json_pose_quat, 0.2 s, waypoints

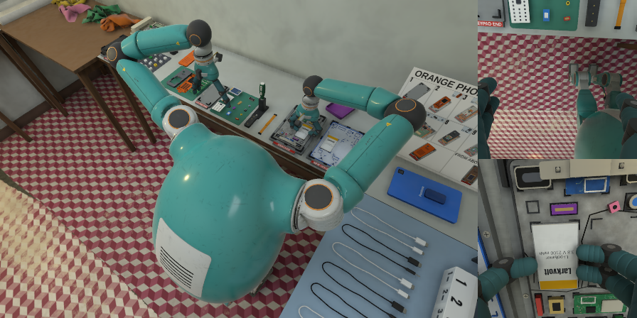R 471 -20 5, 0 0 -100, -1 100 0, 37, tips 0 -28 130, 12 26 131, -12 26 131. L 277 279 199, 0 0 -100, 0 -100 0, 126, tips 0 75 145, 12 -74 147, -12 -74 147. Base. Camera -213 -258 827, 42 38 -82, 59 -80 -6
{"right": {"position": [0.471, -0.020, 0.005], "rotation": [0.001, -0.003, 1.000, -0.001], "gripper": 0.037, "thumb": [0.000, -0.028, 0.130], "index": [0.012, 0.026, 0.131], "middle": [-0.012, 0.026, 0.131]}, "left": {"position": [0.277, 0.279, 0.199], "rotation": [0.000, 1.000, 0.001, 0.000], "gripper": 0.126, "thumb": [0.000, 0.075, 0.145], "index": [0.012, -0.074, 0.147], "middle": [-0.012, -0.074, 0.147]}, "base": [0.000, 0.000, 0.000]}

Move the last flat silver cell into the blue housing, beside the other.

{"right": {"position": [0.471, -0.020, 0.014], "rotation": [0.003, -0.004, 1.000, -0.002], "gripper": 0.022, "thumb": [0.000, -0.024, 0.128], "index": [0.012, 0.024, 0.130], "middle": [-0.012, 0.024, 0.130]}, "left": {"position": [0.277, 0.279, 0.200]}, "base": [0.000, 0.000, 0.001]}
